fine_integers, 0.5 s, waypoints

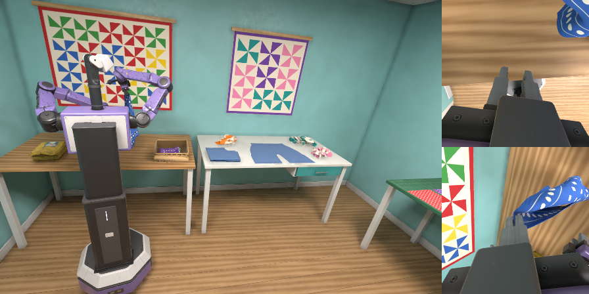R 488 -149 543, 64 -11 -76, -76 -25 -60, 2. L 409 -9 242, 16 -7 -98, -42 -91 0, 24. Base. Camera -1360 -201 881, 84 -37 -39, -36 -93 9
48841,-14944,54267,-20764,16811,-8529,189,40932,-878,24186,30198,-6618,2679,2427,0,0,0

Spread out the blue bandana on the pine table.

48875,-14809,54308,-20756,16833,-8533,48,40975,-790,24143,30190,-6617,2686,2428,895,-57,-1281
